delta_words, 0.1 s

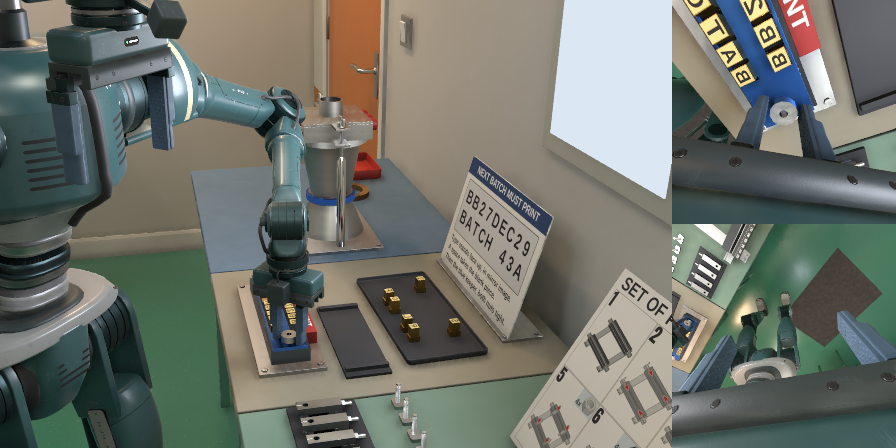R -202 228 736, 0 100 0, -46 0 -89, 110. L -76 694 1203, 0 100 0, 91 0 -42, 34. Base. Camera 749, 0 38 93, 100 0 0

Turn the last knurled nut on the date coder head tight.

R right 0 L right 0 cw 5 close 11 B500500500
